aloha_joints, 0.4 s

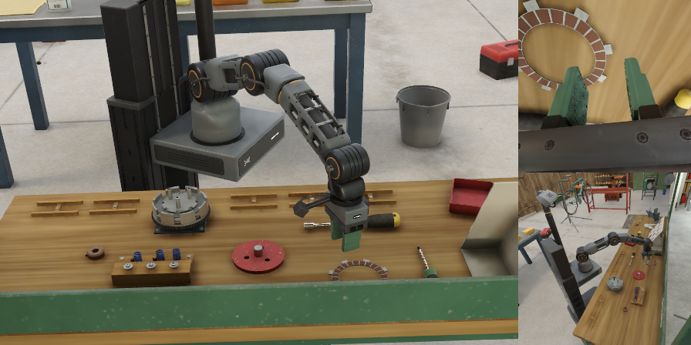R joints 32 62 50 0 68 -83, 582 -331 869, 0 0 -100, -77 64 0, 39. Torso joints 474. Base. Camera 1025 -1490 1740, -43 76 -49, 88 47 -4
[0.565, 1.085, 0.879, 0.000, 1.179, -1.440, 0.41, 0.474, 0.000, 0.000, 0.000]

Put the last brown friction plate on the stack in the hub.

[0.563, 1.153, 0.845, 0.004, 1.136, -1.474, 0.41, 0.474, 0.000, 0.000, 0.000]
